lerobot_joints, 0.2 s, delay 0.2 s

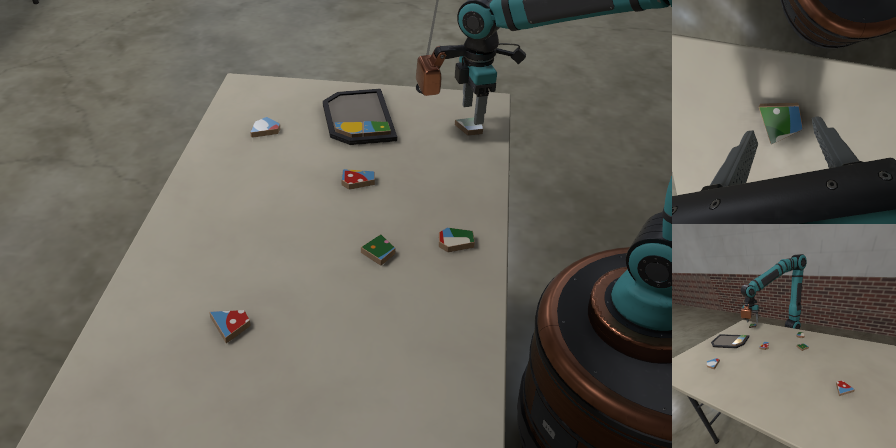R joints 13 -9 123 0 66 -46, 521 -104 830, 0 0 -100, -55 84 0, 66. Camera 210 1462 1777, 30 -72 -63, -93 -37 -1
{"j1.pos": 12.7, "j2.pos": -9.2, "j3.pos": 122.9, "j4.pos": 0.0, "j5.pos": 66.2, "j6.pos": -45.9, "grip.pos": 60}

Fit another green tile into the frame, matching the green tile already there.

{"j1.pos": 12.8, "j2.pos": -8.0, "j3.pos": 125.0, "j4.pos": 0.0, "j5.pos": 63.0, "j6.pos": -46.5, "grip.pos": 60}
